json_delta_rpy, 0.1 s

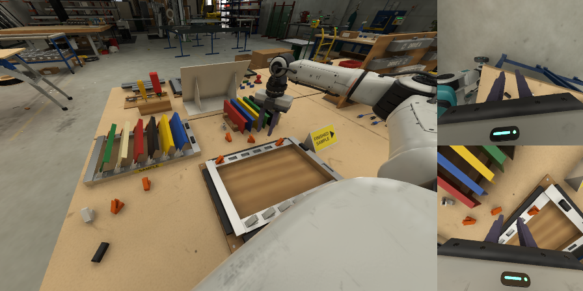R 447 -502 95, 0 0 -100, -94 -33 0, 38. L 391 350 168, 0 0 -100, 97 22 0, 29. Base. Head -34 43. Camera 138 -47 482, 60 -41 -68, -57 -82 0

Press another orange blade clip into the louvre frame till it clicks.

{"right": {"position": {"x": 12.9, "y": 10.3, "z": 0.5}, "rotation": {"roll": 0.0, "pitch": -0.3, "yaw": 8.1}}}
